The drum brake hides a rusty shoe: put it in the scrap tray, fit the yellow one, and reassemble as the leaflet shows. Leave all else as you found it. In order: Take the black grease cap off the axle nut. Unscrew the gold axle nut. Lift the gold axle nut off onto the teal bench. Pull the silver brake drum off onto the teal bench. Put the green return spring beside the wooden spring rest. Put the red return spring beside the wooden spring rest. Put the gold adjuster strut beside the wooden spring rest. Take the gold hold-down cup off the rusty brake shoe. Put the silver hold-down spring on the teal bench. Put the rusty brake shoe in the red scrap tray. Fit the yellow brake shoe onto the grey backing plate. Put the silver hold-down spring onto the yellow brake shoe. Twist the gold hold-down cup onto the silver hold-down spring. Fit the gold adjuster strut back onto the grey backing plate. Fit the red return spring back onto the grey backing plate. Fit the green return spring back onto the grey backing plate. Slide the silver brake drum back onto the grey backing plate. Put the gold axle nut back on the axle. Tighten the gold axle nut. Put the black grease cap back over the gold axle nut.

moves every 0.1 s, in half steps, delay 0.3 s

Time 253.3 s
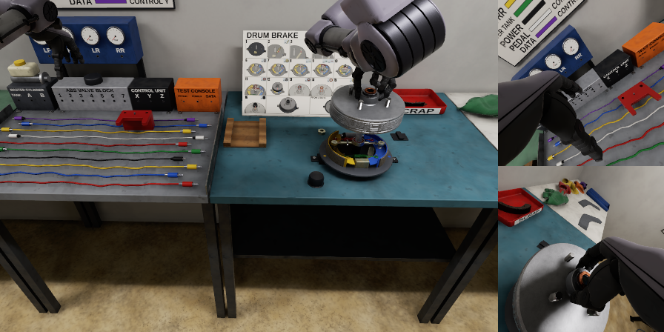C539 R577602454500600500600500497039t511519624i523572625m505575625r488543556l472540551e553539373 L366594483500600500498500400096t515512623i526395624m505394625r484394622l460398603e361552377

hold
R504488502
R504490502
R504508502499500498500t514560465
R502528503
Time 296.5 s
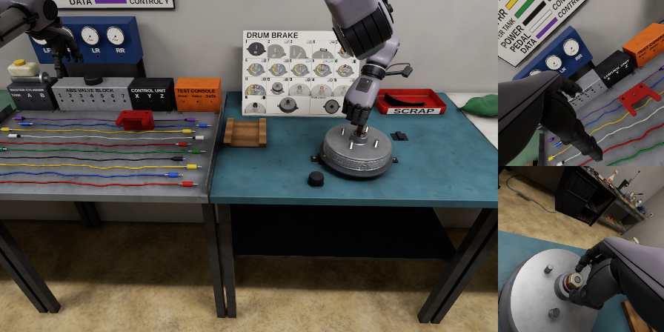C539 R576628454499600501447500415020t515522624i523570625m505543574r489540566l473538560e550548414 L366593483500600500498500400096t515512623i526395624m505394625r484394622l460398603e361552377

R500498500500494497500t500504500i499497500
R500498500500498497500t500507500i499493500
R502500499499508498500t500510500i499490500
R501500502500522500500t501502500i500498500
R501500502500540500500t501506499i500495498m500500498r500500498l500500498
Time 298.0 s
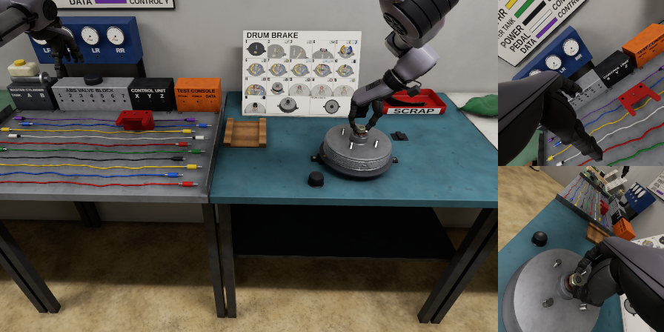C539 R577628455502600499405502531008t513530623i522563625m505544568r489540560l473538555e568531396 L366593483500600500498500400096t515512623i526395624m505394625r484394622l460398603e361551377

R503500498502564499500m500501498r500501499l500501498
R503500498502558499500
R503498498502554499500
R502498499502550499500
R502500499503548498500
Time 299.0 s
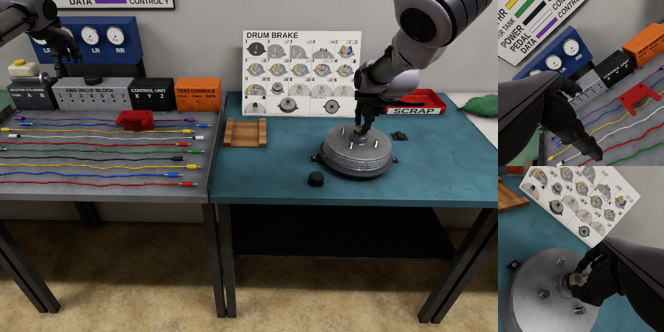C539 R578628454500600499503501600009t515530624i522563625m505545563r488542556l472539551e562528370 L366593483500600500498500400096t515512623i526395624m505394625r484394622l460398603e361552377

R502500499500570500500
R500500497500592500500
R500500497502608499500
R499500498500618497500
R499498498499618498500
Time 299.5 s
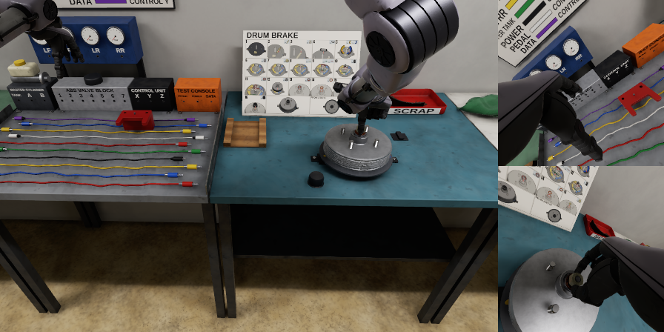C539 R578628453500600500555500583009t515530624i522563625m505545563r488542556l472539551e551536366 L366593483500600500498500400096t515512623i526395624m505394625r484394622l460398603e361552377

R499500498500620500500
R499500498500616500500
R497500500498616501500
R497500500498618501500
R498500501498618501500
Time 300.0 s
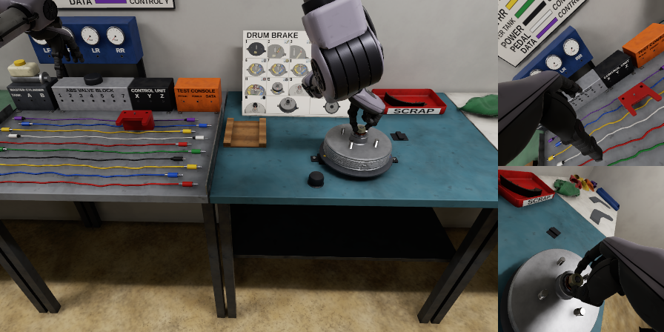C539 R578628453501600501600499493009t514529624i522562625m505545563r488542556l472539551e535552379 L366593483500600500498500400096t515512623i526395624m505394625r484394622l460398603e361552377

R498500501497596500500
R500498500497550500500
hold
hold
hold
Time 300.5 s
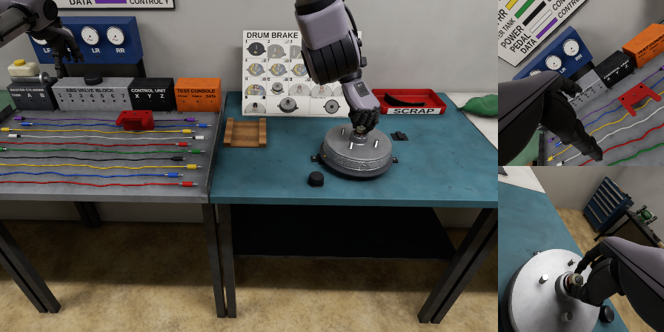C539 R577628453501600500548500412009t514529624i522562625m505545563r488542556l472539551e535556403 L366593483500600500498500400096t515512623i526395624m505394625r484394622l460398603e361552377

R500500497500498500500t501508498i499492498
R500500497500496500500t500501500i500499500
R500500497500492500500t500499500i500501500
R500500500500488500500
R500500500500478500500i500501500
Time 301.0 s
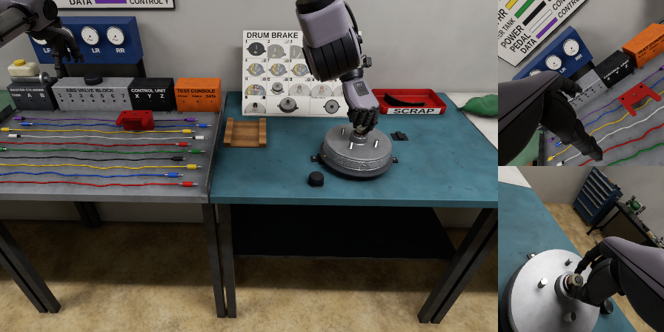C539 R577628453501600500542499409010t514529624i522562625m505545563r488542556l472539551e536556405 L366593483500600500498500400096t515512623i526395624m505394625r484394622l460398603e361552377

R502500499500460500500t500500499i500501500
R502500496498428501500t500496500i500504500
R503500498498400501500t500496500
R503500498500388500500
R502500499500384500500m500500501r500500501l500500501
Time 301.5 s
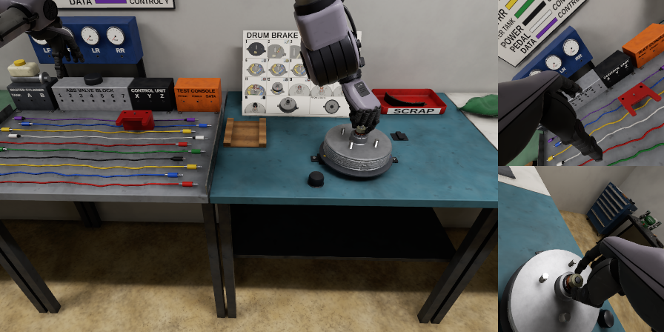C539 R577628453501600500564499423013t514527624i522564625m505545563r488542556l472539551e534556401 L366593483500600500498500400096t515512623i526395624m505394625r484394622l460398603e361552377

R503500500500382500500t501499500i500501500m500499505r500499504l500499504
R504500502503386500500i500502500m500500506r500498506l500499504
R504498502503386500500m500500506r500498506l500499505
R501498502501386502500t500500501m500500506r500499505l500499504
R500498503501390502500r500500504l500499503
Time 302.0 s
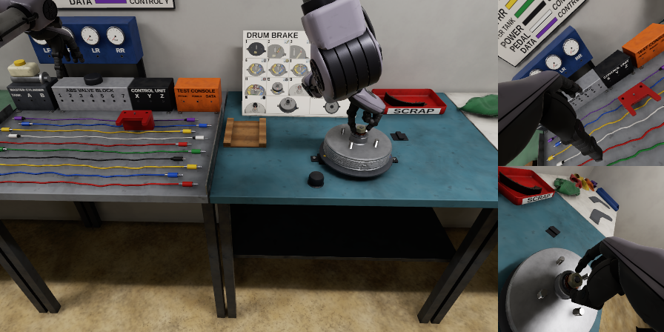C539 R578629453501600498599499515018t514523624i522568625m505544566r488541559l473539554e536551377 L366593483500600500498500400096t515512623i526395624m505394625r484394622l460398603e361551377

R501498504501398502500i500501500
R502498503501412502500m500500501l500500501
R502498503501434502500m500500501
R502500503501448502500
R501500502500450500500
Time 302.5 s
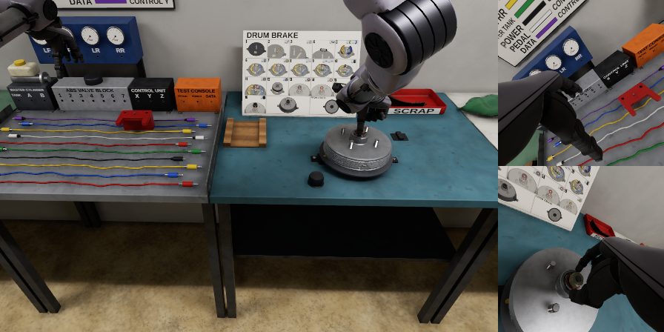C539 R578628453502600499541500591019t515523625i523570625m505544573r489540566l473537559e551535366 L366593483500600500498500400096t515512623i526395624m505394625r484394622l460398603e361551377

R503498500500450500500
R501500502498450501500
R500500503497450500500
R498500501497450500500
R498498501498450501500
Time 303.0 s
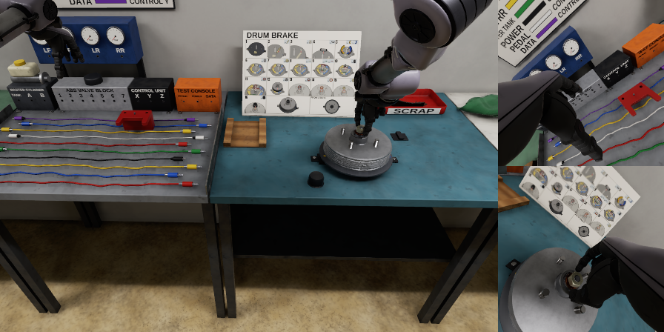C539 R578628454501600500498500600019t515523625i523571625m505544574r489540566l473538559e562527370 L366593483500600500498500400096t515512623i526395624m505394625r484394622l460398603e361552377

R498498501498440501500
R497498502498420501500
R495498504498404501500
R495500504497392502500
R496500501497384502500
